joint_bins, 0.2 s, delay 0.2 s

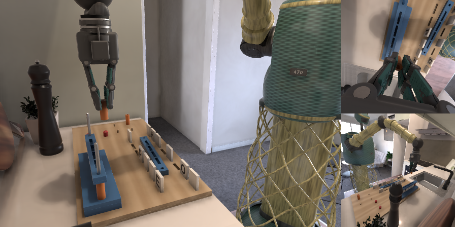R joints 127 -13 -26 70 31 -65 98, 921 -261 251, -1 0 -100, -88 47 1, 12. Torso joints 730. Base. Camera 1230 187 381, -74 -60 -30, -63 78 0

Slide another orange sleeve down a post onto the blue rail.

120 128 128 114 127 124 134 0 128 128 128 128
